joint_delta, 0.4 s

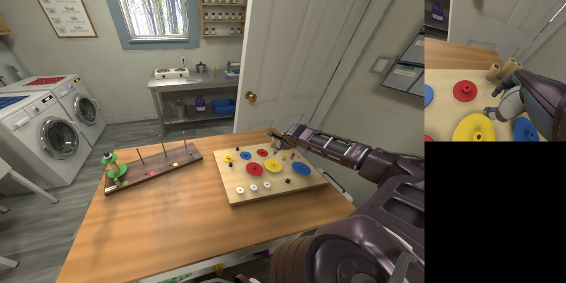R joints 103 100 -114 99 52 -58 81, 379 -572 87, 16 8 -98, 42 -91 -1, 13, tips 13 21 105, 13 57 105, 6 37 62, -8 33 56, -17 33 50. Torso joints 639. Base. Head -32 39. Camera 122 -49 551, 65 -41 -63, -53 -85 0

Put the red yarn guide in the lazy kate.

R478530516384525524481499t500500500i500500500m500500500r500500500l500500500 B500500500 E500500
